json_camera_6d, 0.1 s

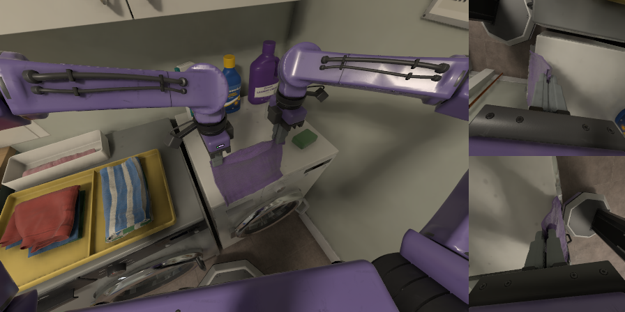R 135 -57 514, 0 62 79, 42 71 -56, 8. L -49 11 462, 0 62 79, -42 -72 56, 5. Base. Head -8 52. Camera 565, 0 -61 -79
{"right": {"position": [0.135, -0.057, 0.514], "rotation": [0.907, -0.333, 0.259, 0.422, 0.712, -0.561], "gripper": 0.008}, "left": {"position": [-0.049, 0.011, 0.462], "rotation": [-0.908, 0.332, -0.256, -0.419, -0.715, 0.559], "gripper": 0.005}, "base": [0.000, 0.000, 0.000], "head": [-0.140, 0.909]}

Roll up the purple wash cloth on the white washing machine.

{"right": {"position": [0.119, -0.080, 0.541], "rotation": [0.907, -0.333, 0.258, 0.421, 0.716, -0.556], "gripper": 0.008}, "left": {"position": [-0.066, -0.011, 0.489], "rotation": [-0.908, 0.331, -0.258, -0.420, -0.718, 0.556], "gripper": 0.002}, "base": [0.000, 0.000, 0.000], "head": [-0.138, 0.909]}
